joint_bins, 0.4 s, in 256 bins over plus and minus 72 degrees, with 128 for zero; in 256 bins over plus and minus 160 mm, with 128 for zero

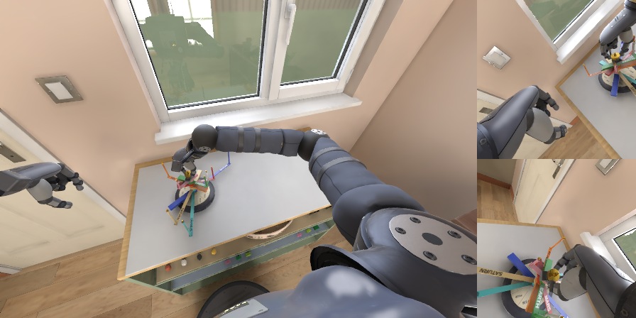R joints 70 32 -75 105 53 -68 37, 544 -30 160, 0 -1 -100, 81 59 0, 10, tips 15 30 124, 15 66 125, 7 43 67, -10 40 59, -21 40 53. L joints 53 60 -34 122 67 -84 28, 501 252 270, 2 -1 -100, -94 33 -2, 20, tips 15 -22 125, 15 -72 126, 6 -43 74, -10 -40 66, -21 -39 60. Torso joints 711. Base. Head -26 46. Camera 123 -35 624, 63 -30 -72, -43 -90 0

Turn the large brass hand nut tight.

125 113 129 128 102 86 190 0 129 128 127 128 128 128 128 129 126 128 129 127 128 129 127 128 128 128 128 128 128 128 54 128 128 128 128 128 128 128 128 128 128 128 128 128 128 128 128 128 128 128 128 128
